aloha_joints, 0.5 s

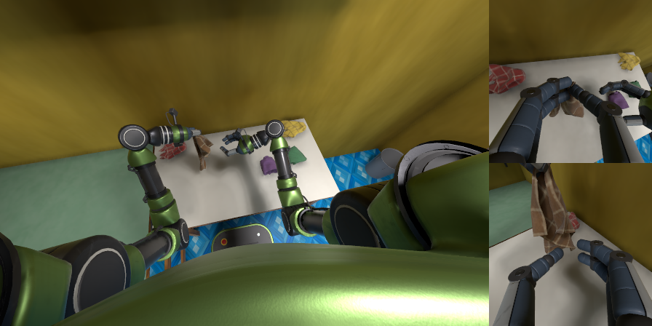R joints -2 4 108 74 -107 37, 517 -3 227, 46 76 -47, 85 -52 -1, 20, tips 0 -19 146, 12 18 146, -12 18 146. L joints 5 8 129 63 -101 90, 543 111 314, 59 -33 -74, -30 -94 18, 0, tips 0 7 145, 12 -7 147, -12 -7 146. Torso joints 647. Base. Head -11 63. Camera 95 -12 853, 45 -9 -89, -19 -98 0
[0.084, 0.137, 2.249, 1.096, -1.769, 1.568, 0.00, 0.000, 0.007, 0.145, 0.012, -0.007, 0.147, -0.012, -0.007, 0.146, -0.030, 0.064, 1.893, 1.292, -1.866, 0.642, 0.16, 0.000, -0.019, 0.146, 0.012, 0.018, 0.146, -0.012, 0.018, 0.146, 0.647, 0.000, 0.000, 0.000, -0.192, 1.098]

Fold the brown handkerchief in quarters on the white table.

[0.084, 0.137, 2.250, 1.095, -1.769, 1.568, 0.00, 0.000, -0.006, 0.138, 0.012, 0.005, 0.142, -0.012, 0.002, 0.142, -0.114, 0.158, 1.711, 1.347, -1.865, 0.489, 0.17, 0.000, -0.020, 0.145, 0.012, 0.019, 0.146, -0.012, 0.019, 0.146, 0.647, 0.000, 0.000, 0.000, -0.193, 1.098]
